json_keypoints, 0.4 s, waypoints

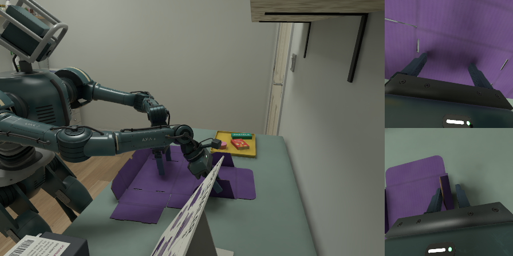R 738 -74 47, 59 2 -80, 4 -100 1, 32. L 518 58 25, 12 2 -99, 4 -100 -1, 100. Base. Camera 789 -811 523, -18 92 -35, 98 19 2
{"right": {"points": [666.9, -76.0, 143.7, 737.0, -47.9, 46.9, 739.3, -99.8, 47.4]}, "left": {"points": [503.2, 56.0, 144.6, 520.1, -2.2, 24.9, 515.0, 117.9, 26.1]}, "base": [0.0, 0.0, 0.000]}

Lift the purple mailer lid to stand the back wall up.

{"right": {"points": [676.8, -75.8, 129.6, 747.0, -47.7, 32.9, 749.3, -99.6, 33.4]}, "left": {"points": [502.7, 55.9, 124.3, 519.3, -2.5, 4.6, 513.9, 117.6, 5.7]}}
